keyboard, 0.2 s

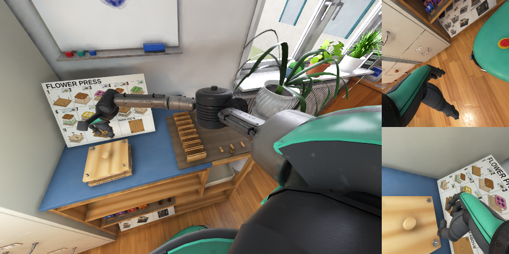R -355 459 386, 0 100 0, -94 0 33, 15, tips 18 26 107, 17 69 108, 6 43 74, -10 40 66, -22 39 59. L -328 913 -265, 2 92 -39, 52 -34 -78, 96, tips 15 12 123, 21 -106 124, 4 -106 125, -13 -107 122, -28 -104 102. Base. Head -33 43. Camera 1370, 2 71 70, 100 -3 0

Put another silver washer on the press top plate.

R> d41 r2 w23 e4
